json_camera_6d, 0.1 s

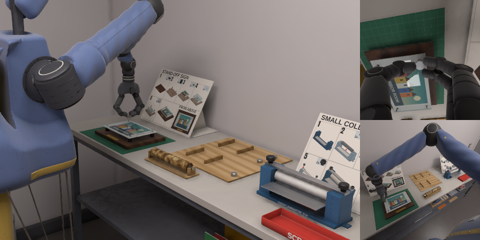R -256 -22 2473, -1 96 29, 89 -12 44, 12, tips 0 -20 159, 15 15 161, -15 15 160. Camera 766, 1 -96 -29
{"arm": {"position": [-0.256, -0.022, 2.473], "rotation": [-0.450, -0.261, 0.854, 0.893, -0.116, 0.435], "gripper": 0.012, "thumb": [0.000, -0.020, 0.159], "index": [0.015, 0.015, 0.161], "middle": [-0.015, 0.015, 0.160]}}

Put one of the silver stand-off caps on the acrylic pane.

{"arm": {"position": [-0.258, -0.020, 2.473], "rotation": [-0.450, -0.261, 0.854, 0.893, -0.116, 0.435], "gripper": 0.000, "thumb": [0.000, -0.016, 0.156], "index": [0.015, 0.009, 0.158], "middle": [-0.015, 0.011, 0.158]}}
